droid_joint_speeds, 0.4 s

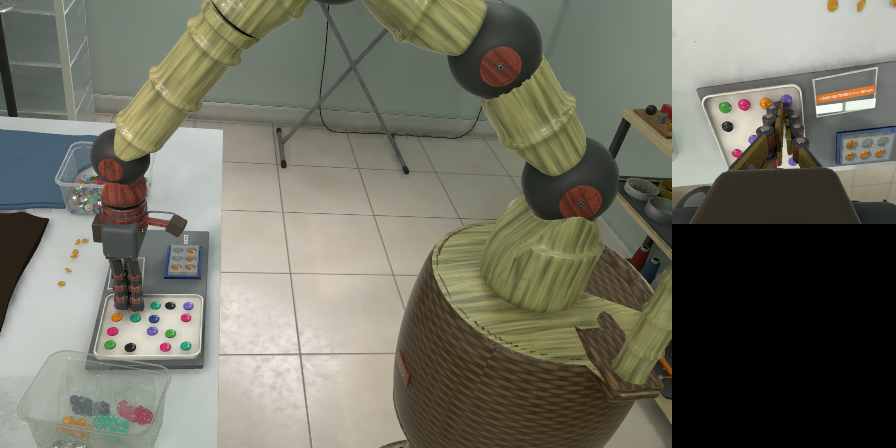R joints 15 43 15 87 0 35 -7, 651 -164 779, 0 0 -100, -14 -99 0, 2. Torso joints 200. Base. Camera 559 649 1527, -24 -79 -57, -97 19 14

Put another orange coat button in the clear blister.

[0.00, -0.04, -0.01, 0.02, 0.00, 0.03, 0.00, 1.00, 0.000, 0.000, 0.000, 0.000]
